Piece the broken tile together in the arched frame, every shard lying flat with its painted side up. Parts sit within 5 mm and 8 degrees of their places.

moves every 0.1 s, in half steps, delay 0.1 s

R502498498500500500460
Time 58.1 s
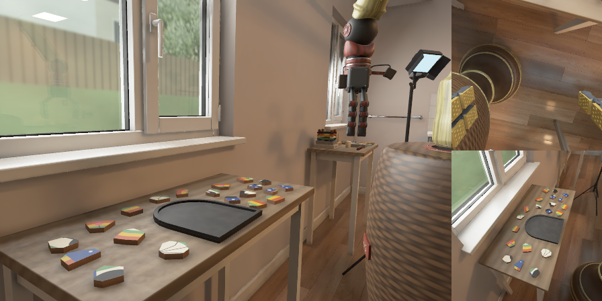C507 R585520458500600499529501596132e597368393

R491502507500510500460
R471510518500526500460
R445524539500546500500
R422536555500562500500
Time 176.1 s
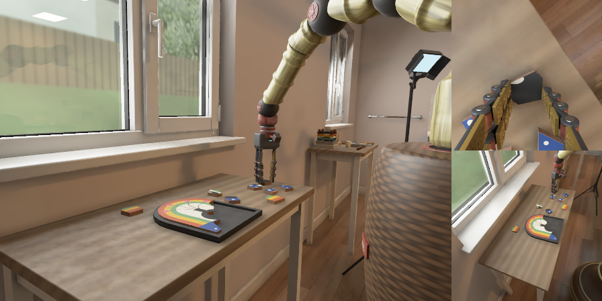C507 R538571541500600500593500537043e567436462

R479448448498512500500
R465450415500520500500
R452456390500528500500
R445474376500534500500
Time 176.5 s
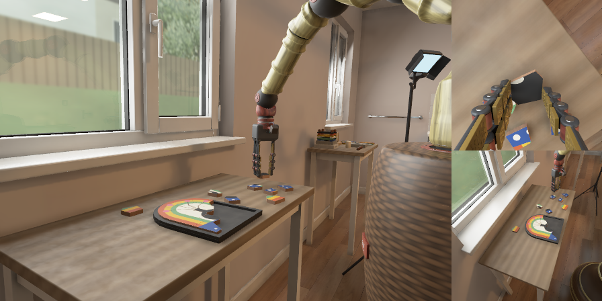C507 R534561532500600500596500528043e565424456

R445488374498536500500
R447498376498536502500
R445498378498534502500
R445498376498534502500
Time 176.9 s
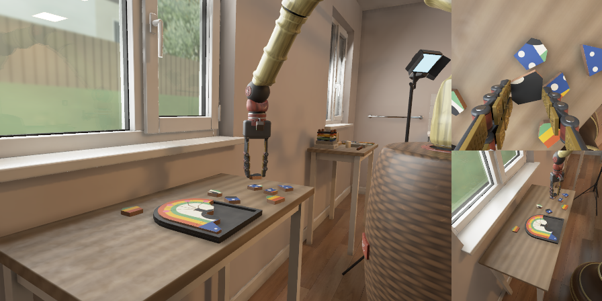C507 R523558508500600501600500504043e559412443

R445496374498536500500
R445496376498536500500
R445496376498534502500
R445498376498534502500
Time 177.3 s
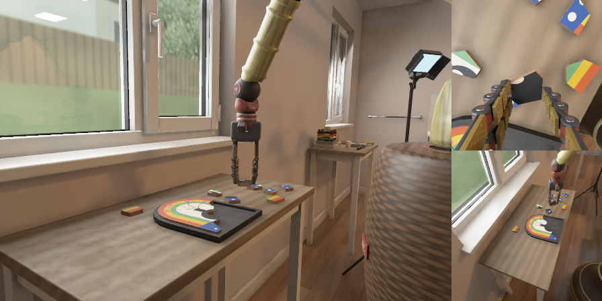C507 R510558480500600501597500477043e550404427

R447498376498536502500
R445502376498536500500
R448510380498534500500
R453516396498530502500
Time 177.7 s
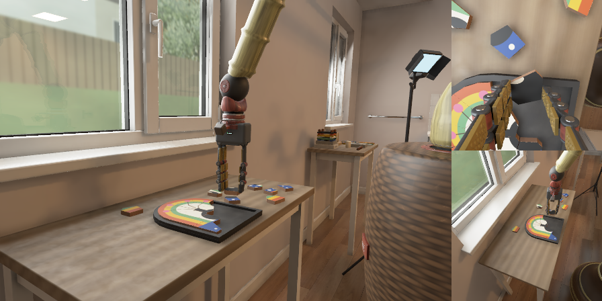C507 R501559458500600501590500456043e545401418

R461516415498528502500
R475516440498520502500
R485512463498514502500
R495506484
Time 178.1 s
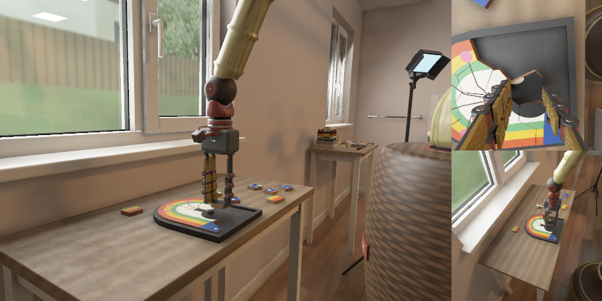C507 R493562440500600501580500440043e538402409

hold
R500496500500500500500
hold
hold
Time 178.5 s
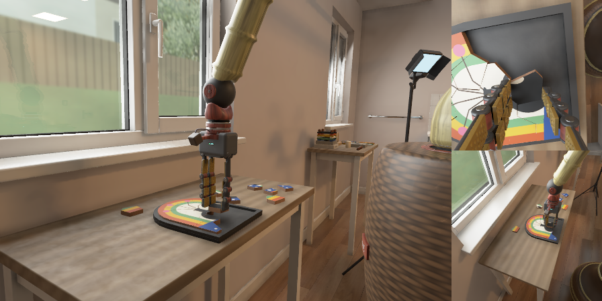C507 R492563438500600500578500438043e537403408

hold
R502502500
R502510500
R502516500
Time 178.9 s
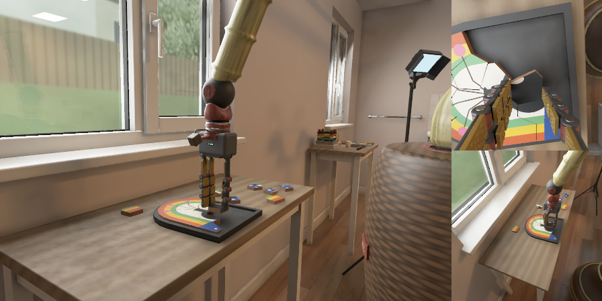C507 R492564438500600500578500438043e537403408

R500516498
R498510498
R496504496
hold
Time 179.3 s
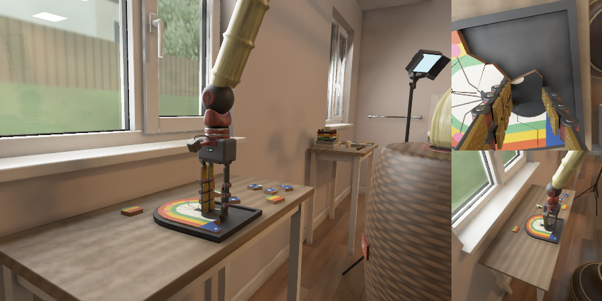C507 R491567438500600500578500438043e535406409

hold
hold
R502496500500500500510
R500498500500500500507
hold
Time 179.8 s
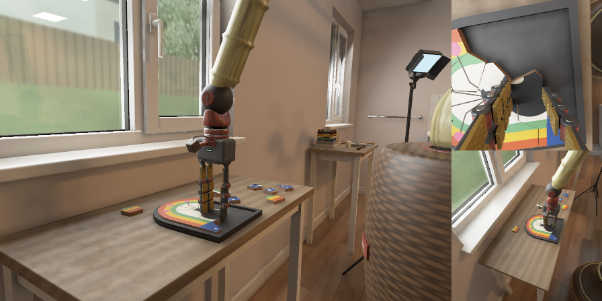C507 R491567438500600500578500438043e535406409

hold
hold
hold
hold
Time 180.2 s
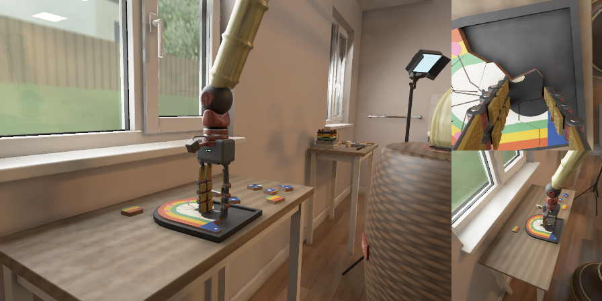C507 R490568438500600500578500438050e535406409

hold
R504482500500498500500
R504468506500492500505
R510460525500480500500
R518466547500466500500
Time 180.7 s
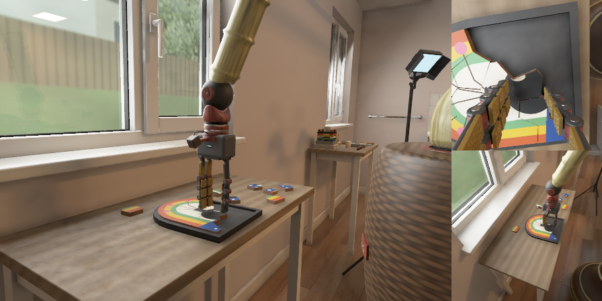C507 R491563440500600500582500443050e537403409

R529478580500444500500
R535490605500426500500
R542498621500416498500
R540500619502414500500
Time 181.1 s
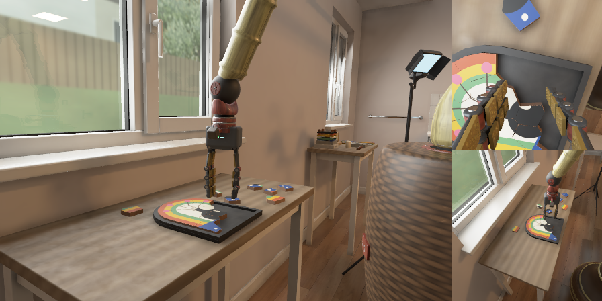C507 R496561456500600499598500478055e541403416

R535506603502420500500
R531514580502430500500
R521516554502448498500
R513510533504466500500
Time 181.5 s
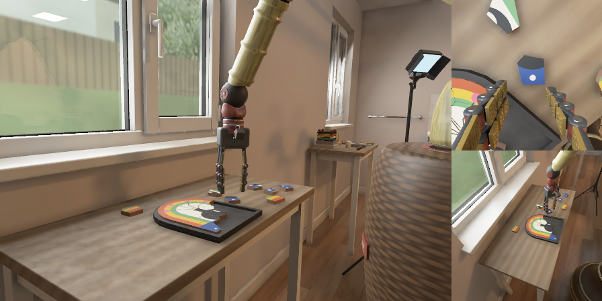C507 R503564477500600499594501533055e546410429

R505504514502482500500
hold
hold
hold
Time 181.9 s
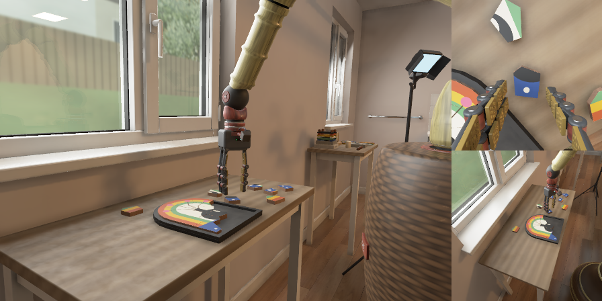C507 R504565479500600499591500541055e546411431

hold
R502508498
R502520498
R502526496
R500518498
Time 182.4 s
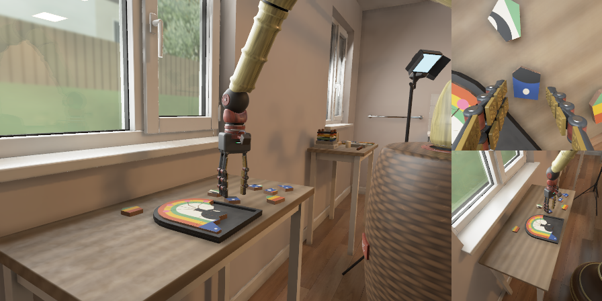C507 R504568479500600499591500540055e546412431

R502510498
R502504498502500500480
R502500498
R500498498
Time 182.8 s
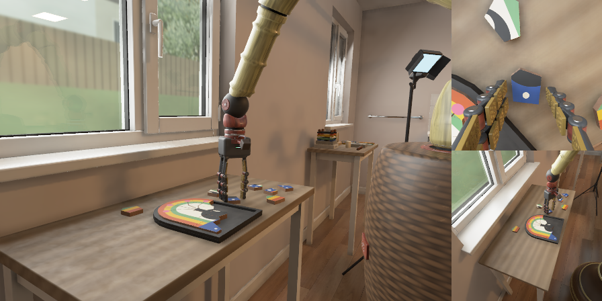C507 R504570479500600500591500541055e544415432

hold
R502498498
hold
hold
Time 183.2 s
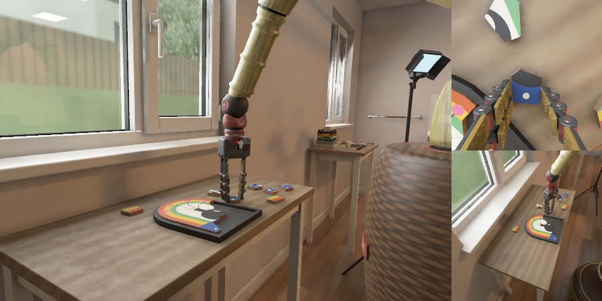C507 R504571479500600500591500541039e544415432

hold
R502496498500500500494
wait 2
R502482496500498500500
R501466492500494500500
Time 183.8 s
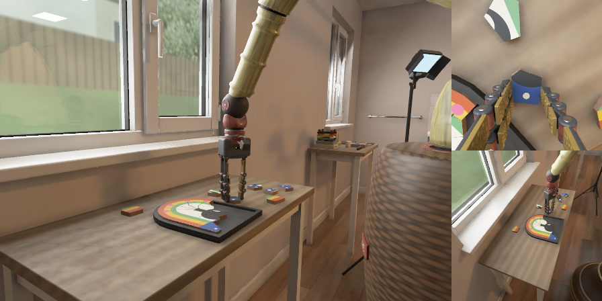C507 R504571479500600500591500541039e544415432

R500450476500488502500
R500450454500482500500
R500458424500470500500
R500470400500458498500
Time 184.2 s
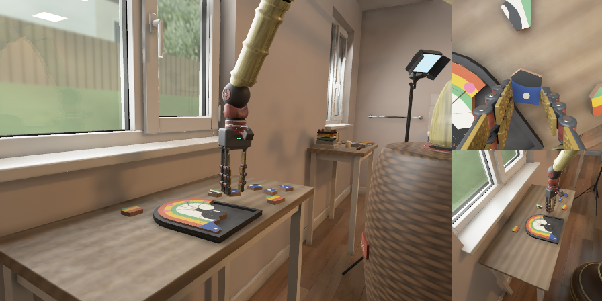C507 R504562474500600500587500549039e546408428

R500486388498452498500
R498492388498452500500
R499498390498452500500
R499500392498452500500
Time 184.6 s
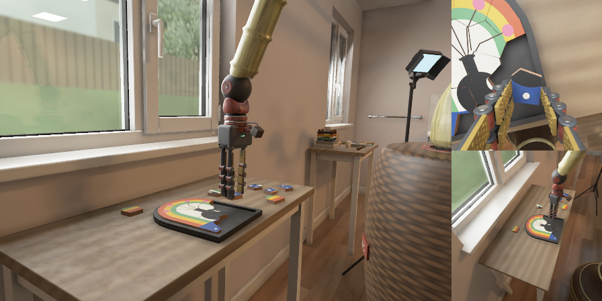C507 R503560452500600500567500575039e546400416

R500506404498456500500
R501514422498462500500
R502514448498472500500
R501512468498482500500
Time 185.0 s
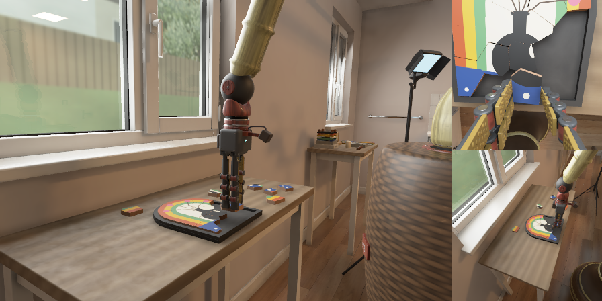C507 R503562433500600500540500592039e543398406

R501504486500492500500
R501500494
hold
hold
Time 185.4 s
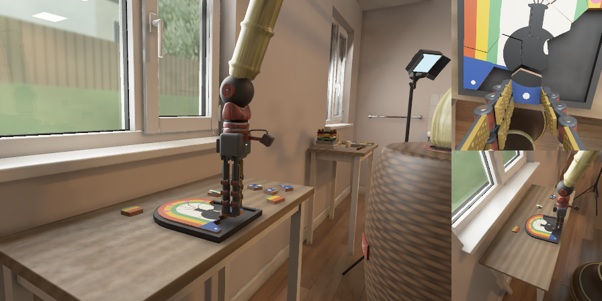C507 R503563431500600500537500593039e542399405

hold
hold
R500498502
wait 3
R502502498
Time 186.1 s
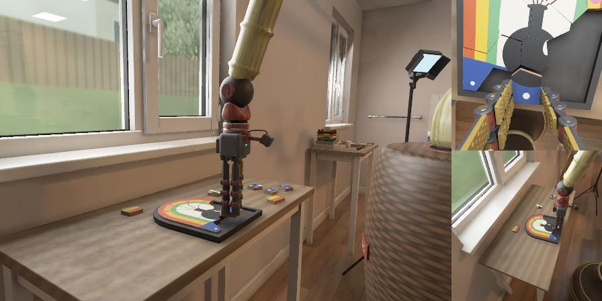C507 R503563432500600500537500593039e542399405

R502510498
R500514500
R500510500
R500504500
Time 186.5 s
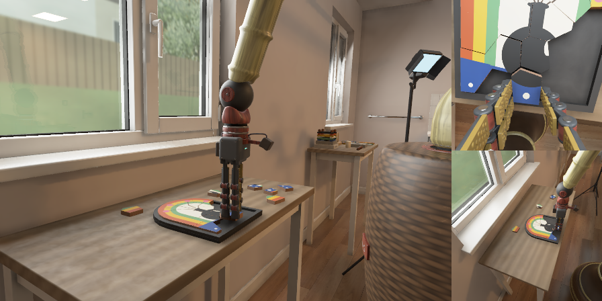C507 R503566432501600500537500593039e541401406

R500502500
R500502500
R500506500
R502506500
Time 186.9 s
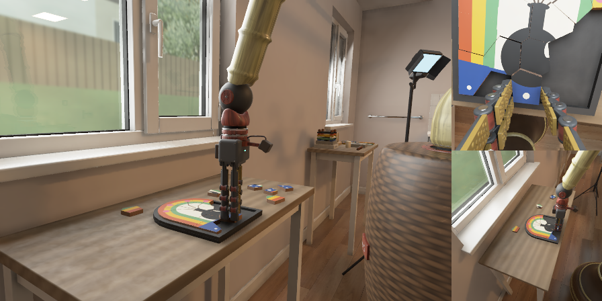C507 R503567432500600500537500593039e540401407

R502506498
R502502498
hold
hold
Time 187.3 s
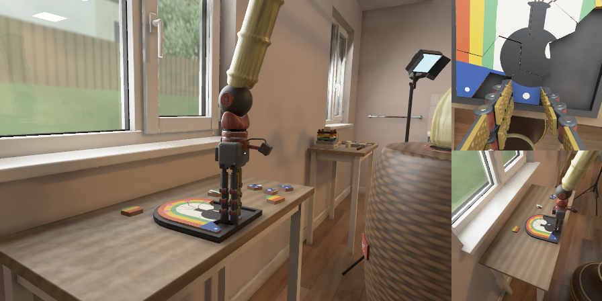C507 R503568432500600500537500593039e539403407

R502498500500500500510
R502498500500500500507
hold
hold
hold
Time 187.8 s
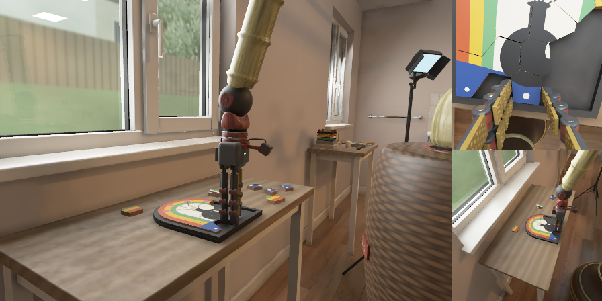C507 R503569432500600500537500593049e539403407

R502496498
hold
hold
hold
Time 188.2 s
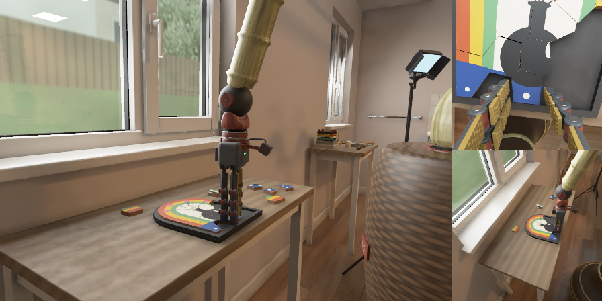C507 R503568432500600500537500593046e539403407

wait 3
R502484502
R503470506500502502518
R508456523500504502500
R518456547500506500500
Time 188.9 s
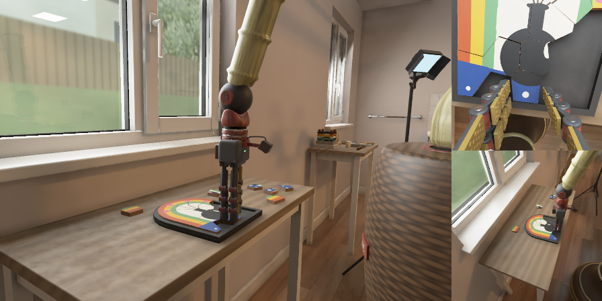C507 R503565432500600500538500593046e542399407

R525468582500510500500
R531486608500514500500
R534498622500516498500
R535498624500518498500
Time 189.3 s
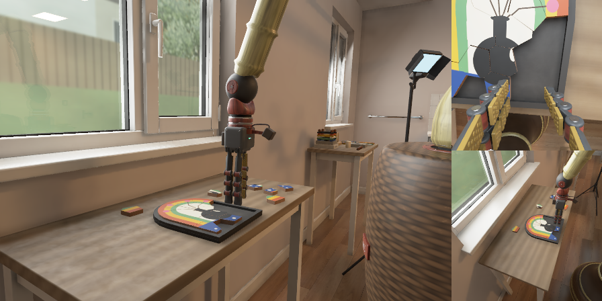C507 R508560450499600499545501589057e548400416

R537496623502518500500
R538496621502516500500
R536496621502516500500
R534496620502516500500
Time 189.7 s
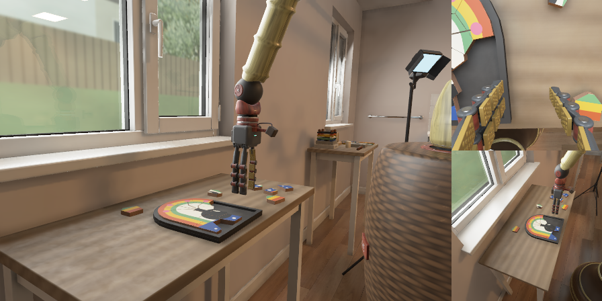C507 R513560472500600499554501584064e552403426

R534496620502516500500
R536496619502516498500
R536500621504516498500
R534506618504516500500
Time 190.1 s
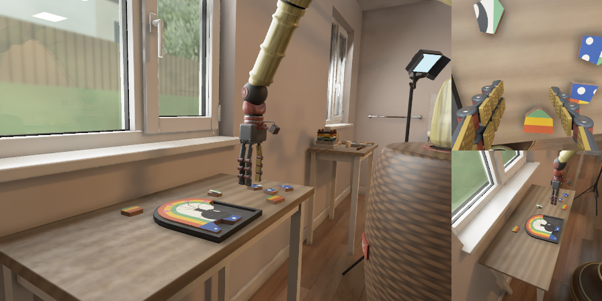C507 R520560496500600498563502578064e557410439

R531512602502516500500
R525516582502514500500
R517514555502510500500
R509510533
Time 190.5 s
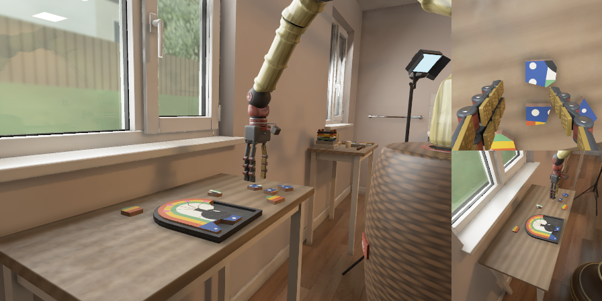C507 R527564519500600499572501570064e561422451

R503502514504502500500
R502498502
hold
hold
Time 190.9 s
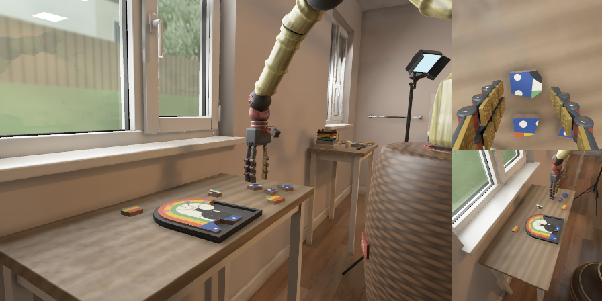C507 R527565522500600500573500569064e561423452

Re495506512
hold
hold
hold
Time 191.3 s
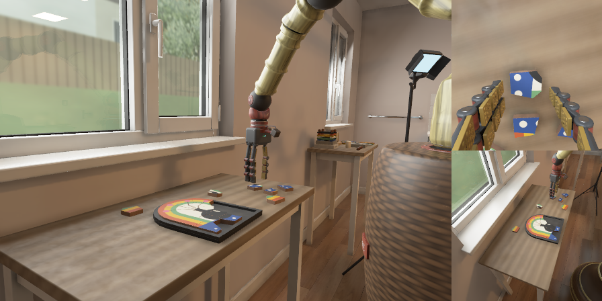C507 R527565523500600500573500569064e561423452

hold
hold
R501496494
hold
hold
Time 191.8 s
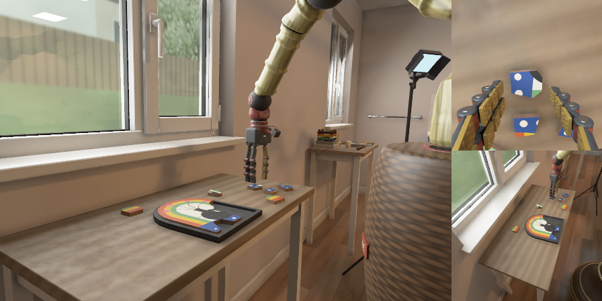C507 R527565522500600500573500569064e561422452

hold
R502506498
R502518498
R502524498
R500520498
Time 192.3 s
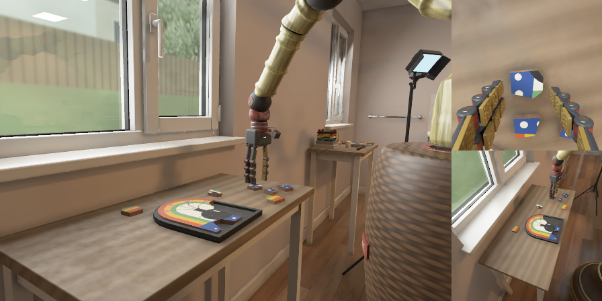C507 R527567522500600500573500569064e561424453

R500510498
R502504496500500500480
R502500498
R502500498
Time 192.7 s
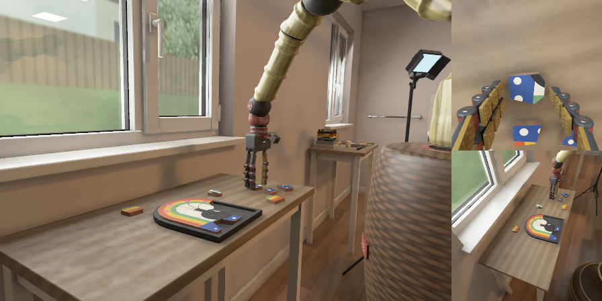C507 R527570522500600500573500569064e560426453

hold
hold
hold
hold
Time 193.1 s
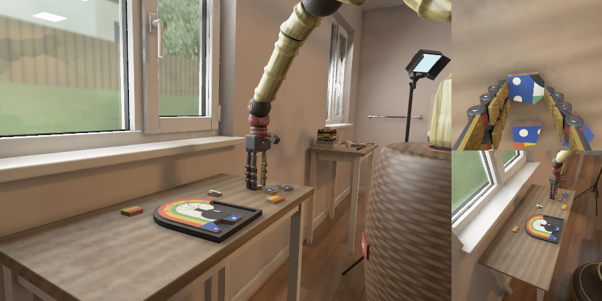C507 R527571522500600500573500569049e560427454

hold
R502496498500500502494
hold
hold
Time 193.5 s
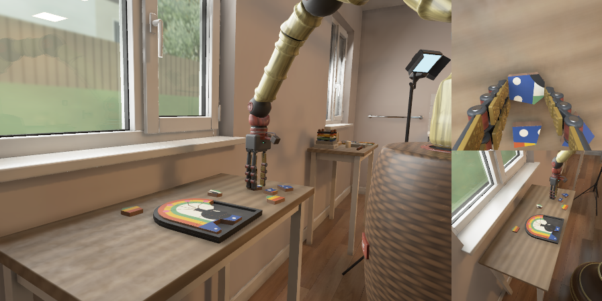C507 R527571522500600500573500569049e560426454

hold
R501480494500498500500
R499464488500492500500
R494450472500482500500
